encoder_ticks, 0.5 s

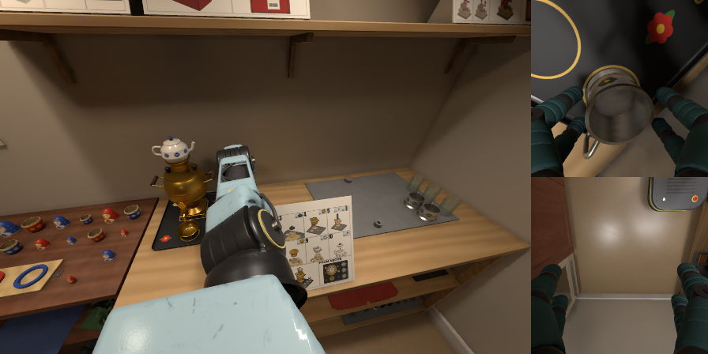R joints 25 128 -16 102 -54 95 90, 330 -477 1209, 0 0 -100, 0 100 0, 112, tips 19 -66 131, 19 66 131, -19 66 131, -19 -66 131. L joints 37 90 -121 31 -16 51 49, 60 818 852, -12 15 -98, -63 75 19, 72, tips 19 44 131, 19 -44 131, -19 -44 131, -19 44 131. Torso joints 742. Base. Head 78 36. Camera 69 87 1458, 17 79 -59, 98 -21 0
2328,3501,1867,3213,1435,3124,3077,112,19,-66,131,19,66,131,-19,66,131,-19,-66,131,2463,3070,669,2400,1870,2629,2600,72,19,44,131,19,-44,131,-19,-44,131,-19,44,131,742,0,0,2048,2936,2456

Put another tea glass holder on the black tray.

2327,3501,1868,3213,1435,3124,3077,112,19,-66,131,19,66,131,-19,66,131,-19,-66,131,2488,3203,907,2595,1523,2653,2834,72,19,44,131,19,-45,131,-19,-45,131,-19,45,131,742,0,0,2048,2935,2456
